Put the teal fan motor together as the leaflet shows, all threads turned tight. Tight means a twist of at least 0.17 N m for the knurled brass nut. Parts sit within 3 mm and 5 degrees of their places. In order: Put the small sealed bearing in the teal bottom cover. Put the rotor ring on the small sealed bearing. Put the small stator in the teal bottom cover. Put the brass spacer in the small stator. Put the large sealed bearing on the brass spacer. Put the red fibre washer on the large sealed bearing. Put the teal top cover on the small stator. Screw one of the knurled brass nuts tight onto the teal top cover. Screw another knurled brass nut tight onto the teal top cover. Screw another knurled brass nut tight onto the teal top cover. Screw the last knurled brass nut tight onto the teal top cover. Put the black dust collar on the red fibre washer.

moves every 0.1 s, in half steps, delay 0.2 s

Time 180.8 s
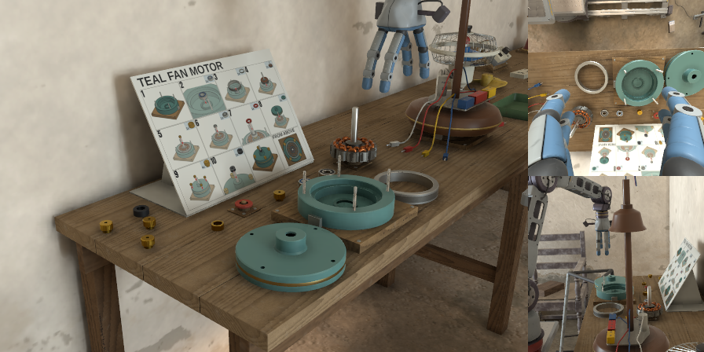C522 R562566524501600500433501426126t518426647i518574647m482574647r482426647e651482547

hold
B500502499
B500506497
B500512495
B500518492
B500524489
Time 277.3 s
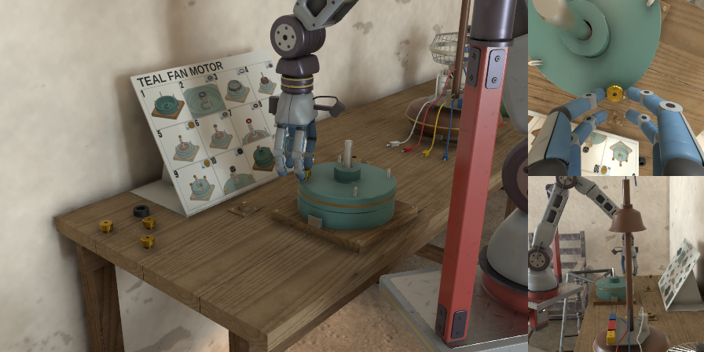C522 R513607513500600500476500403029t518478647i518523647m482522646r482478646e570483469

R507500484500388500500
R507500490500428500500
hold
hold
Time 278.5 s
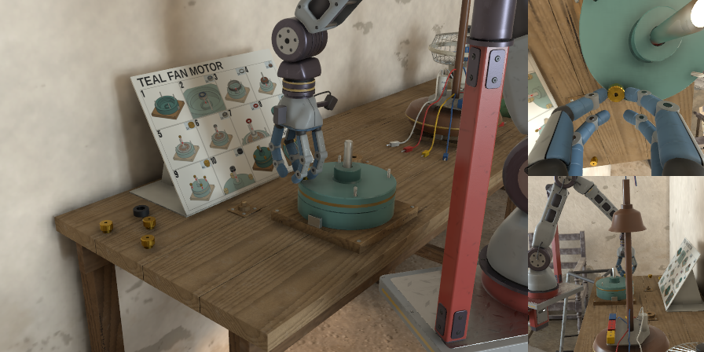C522 R514608510500600500558500418022t518481647i518520647m482518646r482483647e570483467

R499500518499620501500t500521491i500470486m500475487r500525486
R502500518500620500500t500522489i500468483m500475486r500525485
R506500517500622500500t500523490m500481490r500519490
R510498515500622500500
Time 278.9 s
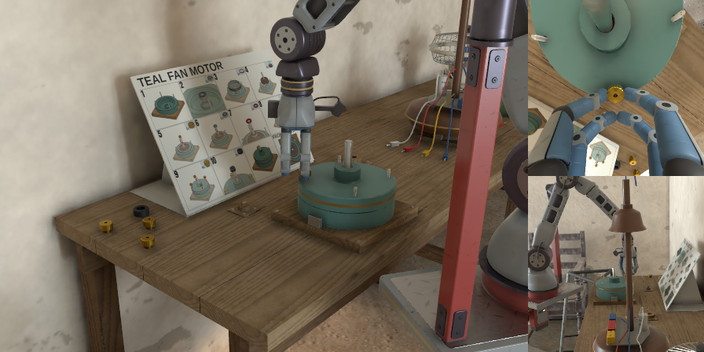C522 R513608513500600500484500401017t518483646i518517646m482506642r482495642e569484469

R514498511500622500500i500469484
R517498508500622500500t500520491i500472486m500485492r500515492
R517500505499622501500t500522490i500471485m500483491r500517490
R518500501499622501500t500523489i500469484m500481490r500518489
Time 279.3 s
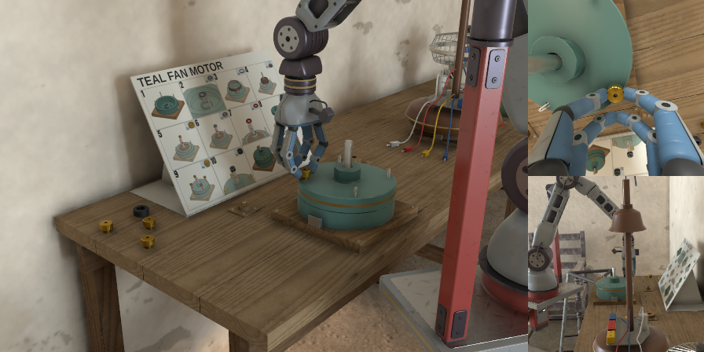C522 R516608517500600500408500461016t518483646i518516646m482506642r482496642e570484471

R517498497500622500500t500521491i500472486m500484492r500516491
R515498492500622500500t501523489i500469484m500481490r500518489
R514498488501622501500t501521490i500472486m500484491r500516491
R511498486501622501500t501523489i500469484m500481489r500518489
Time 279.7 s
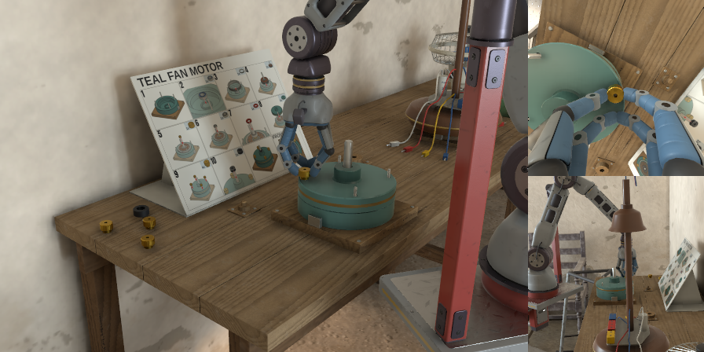C522 R519609517500600500407500536016t518483646i518516646m482506642r482496642e572483470

R507498484499622501500t500523489m500481490
R502498483499622501500
R498498482499622501500
R494498480501622501500
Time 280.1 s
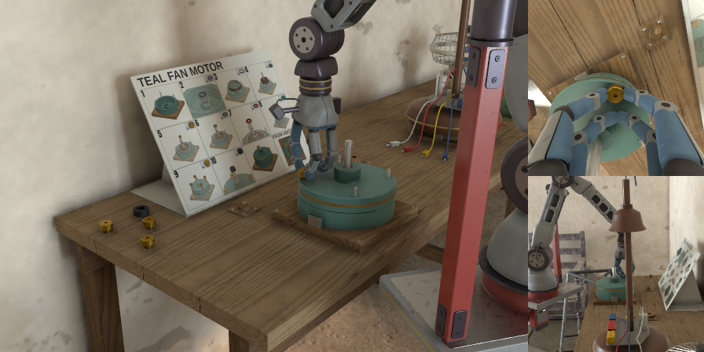C522 R522609514500600500470500595016t519483646i518516646m482506642r482496642e574482468

R490498482501624501500
R487498485499624501500
R483498489499622501500
R481498493500620500500
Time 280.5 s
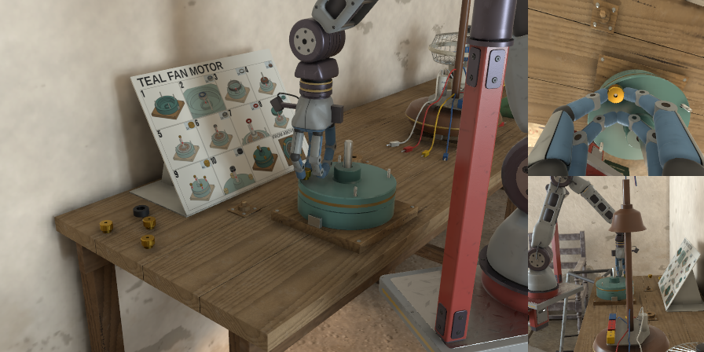C522 R521609509500600500565500576016t518484646i518516646m482506642r482496642e574481466

R481498496501622501500
R480498501500622503500
R480498503499614501500
R487498505500572500500
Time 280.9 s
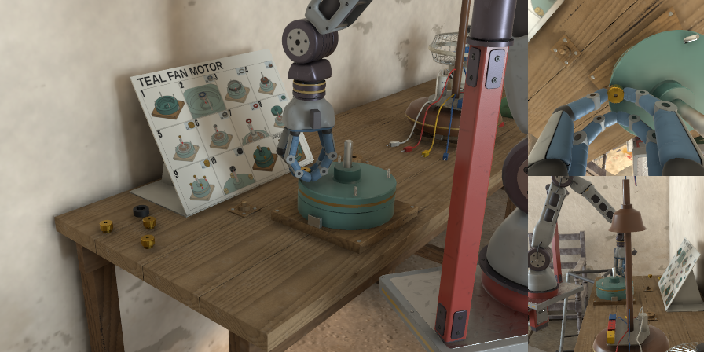C522 R518609508500600500600500509016t518484646i518516646m482506642r482496642e573481466

R496498502500528500500
hold
Rt500519491i500472486m500485492r500515492
Rt500513495i500481492m500494497r500506497
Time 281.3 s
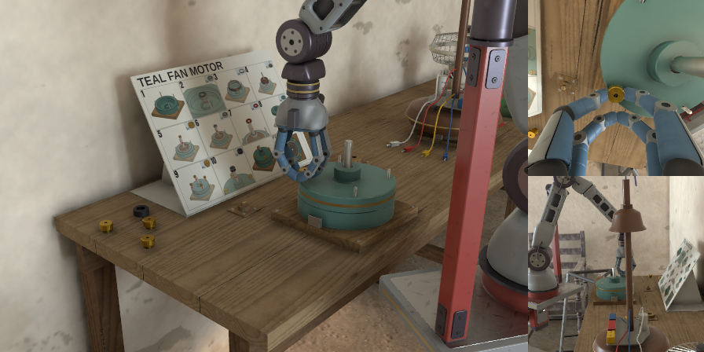C522 R516609508500600499590500456016t518484646i518517646m482506642r482496642e571482467

Rt500510496i500485494m500498499r500502499
R500500500503496500500t500505498i500492497r500502499
R500500500501488499500t500501500i500499500m500499500r500501500
R503498500500478500500t500499500i500499500m500499500r500501500
R504500498500470500500i500499500m500500499r500500499
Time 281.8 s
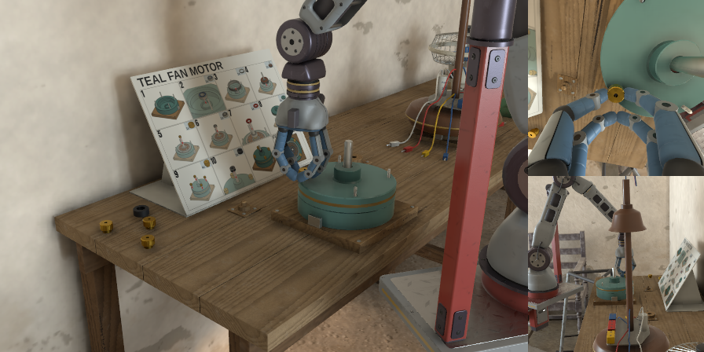C522 R516609508500600500590500457018t518483646i518518647m482507643r482494643e571482466

R508498497500448500500i500499499m500500499r500500499
R513498498500414500500t500499499i500500499m500501499r500499499
R517496502500390500500t500496499i500503499m500503500r500497500
R517498505501382499500t500496499
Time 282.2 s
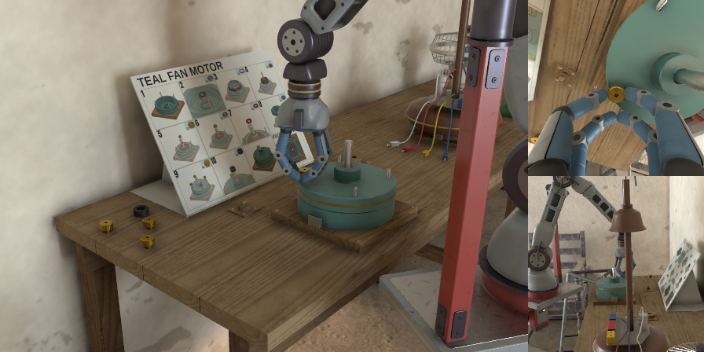C522 R517608508500600500598500480021t518482646i518520647m482508642r482493642e572482466

R517498508501380499500t500497500m500503501r500497501
R514498511500380500500t500500501i500501500m500508502r500491502
R512500514500380500500m500509503r500490503
R509500517501380499500m500508503r500491503
